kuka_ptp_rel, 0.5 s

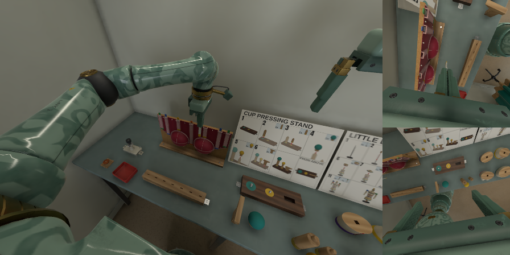R joints 136 37 -103 95 -100 124 -166, 432 -182 499, 0 0 -100, 0 -100 0, 110. L joints 97 31 -85 90 132 -117 8, 506 143 308, 0 -1 -100, -100 1 0, 1. Torso joints 373. Base. Head 22 42. Camera 131 31 637, 69 28 -67, 37 -93 0

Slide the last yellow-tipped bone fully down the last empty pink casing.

R: PTP_REL {A1 0.02, A2 0.00, A3 0.03, A4 0.06, A5 0.01, A6 0.01, A7 0.06}
L: PTP_REL {A1 -0.94, A2 -9.76, A3 2.04, A4 -22.29, A5 -3.08, A6 -1.67, A7 -11.47}
L: GRIP(0.0)
